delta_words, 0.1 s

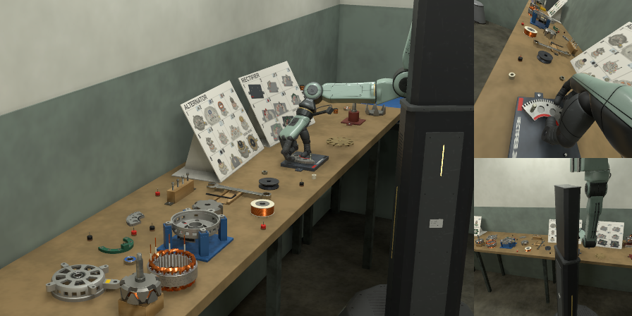R 227 865 2557, 12 99 -11, -81 3 -58, 18, tips 23 31 129, 23 81 130, 8 54 75, -14 51 67. Base. Camera 884, 0 32 95, 100 0 0

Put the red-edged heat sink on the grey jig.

R down 3 tipaway 0 close 15t501515493i502486494m500500500r500500500 B500500500
